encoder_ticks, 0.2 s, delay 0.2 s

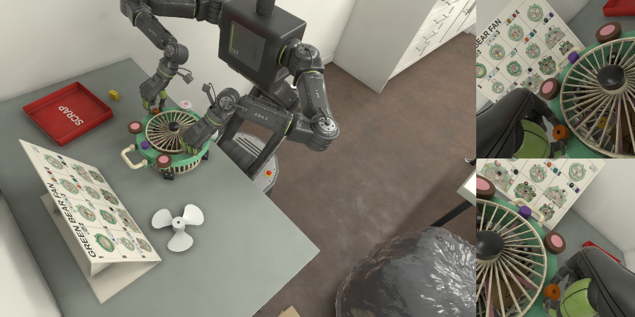R joints 100 31 -99 116 59 -87 96, 476 -80 133, -1 -1 -100, 99 -16 -1, 9, tips 16 30 124, 16 64 125, 6 44 73, -10 40 64, -21 39 58. L joints 82 49 -78 114 60 -73 51, 502 147 135, 0 0 -100, -96 28 0, 9, tips 14 -31 124, 15 -65 125, 6 -44 73, -10 -40 65, -22 -39 58. Torso joints 360. Base. Camera 954 626 962, -51 -34 -79, -67 74 12
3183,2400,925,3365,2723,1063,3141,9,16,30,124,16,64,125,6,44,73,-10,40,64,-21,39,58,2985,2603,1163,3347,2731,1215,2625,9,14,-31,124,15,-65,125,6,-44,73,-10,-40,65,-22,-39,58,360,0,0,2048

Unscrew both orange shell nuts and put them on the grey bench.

3174,2518,929,3369,2788,1338,2695,0,16,33,124,16,61,125,6,44,71,-10,40,63,-21,39,56,3000,2488,1142,3341,2623,937,3047,0,14,-33,124,15,-63,124,7,-44,71,-10,-40,63,-21,-39,56,360,0,0,2048
